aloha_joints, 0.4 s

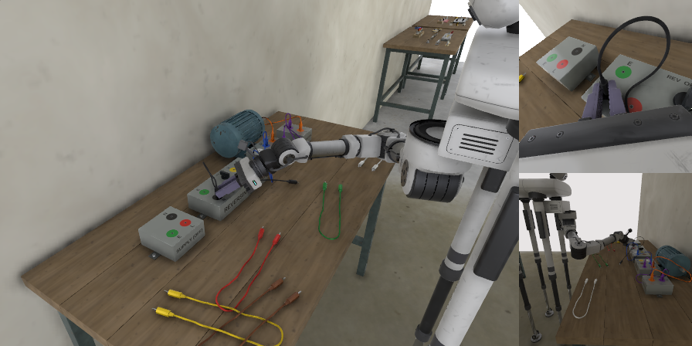R joints 72 74 -94 125 -116 36 13, 765 82 74, 62 62 -48, 70 -71 0, 12. Torso joints 593. Base. Camera 232 741 646, 44 -73 -52, -86 -52 0
[1.260, 1.298, -1.633, 2.178, -2.028, 0.620, 0.227, 0.11, 0.593, 0.000, 0.000, 0.000]

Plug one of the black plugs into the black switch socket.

[1.262, 1.298, -1.633, 2.181, -2.029, 0.621, 0.229, 0.22, 0.593, 0.000, 0.000, 0.000]
